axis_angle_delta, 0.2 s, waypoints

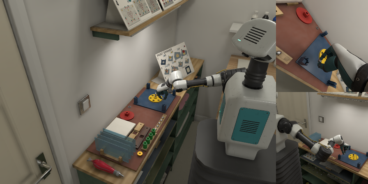R 395 -517 100, -8 -24 -97, 99 -9 -6, 4, tips 15 33 125, 16 60 126, 7 44 67, -10 41 60, -21 40 55. Base. Camera 192 762 970, 24 -81 -54, -96 -28 -1

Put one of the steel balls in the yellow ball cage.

position: 1.6 -4.7 0.0; rotation: 0.63 0.66 -0.41 1.8; gripper: 0.0; thumb: 0.0 0.5 -0.2; index: 0.1 -0.6 -0.2; middle: 0.0 0.0 0.0; ring: 0.0 -0.1 0.1; little: 0.0 0.0 0.0
base: 0.0 0.0 0.0
